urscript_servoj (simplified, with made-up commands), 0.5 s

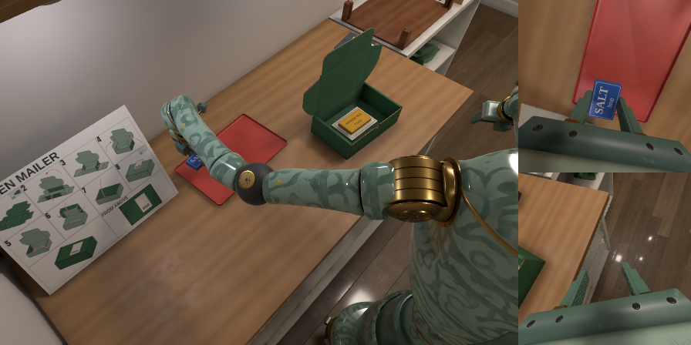R joints 27 -10 -22 113 38 -139 73, 499 -97 142, 52 -3 -86, -8 -100 -1, 60. L joints 18 66 11 47 98 -107 -39, 328 731 74, 12 -6 -99, -50 -86 -1, 44. Torso joints 382. Base. Camera -364 469 989, 58 7 -81, 11 -99 0
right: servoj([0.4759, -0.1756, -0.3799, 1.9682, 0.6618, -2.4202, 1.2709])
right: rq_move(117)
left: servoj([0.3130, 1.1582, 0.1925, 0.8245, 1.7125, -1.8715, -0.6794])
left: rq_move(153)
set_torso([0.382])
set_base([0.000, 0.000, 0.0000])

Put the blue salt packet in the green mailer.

right: servoj([0.4762, -0.1764, -0.3794, 1.9687, 0.6621, -2.4217, 1.2709])
left: servoj([-0.0882, 1.1744, 0.4027, 1.4489, 1.9068, -1.9805, -0.1802])
left: rq_move(175)
set_base([0.000, 0.000, -0.0004])
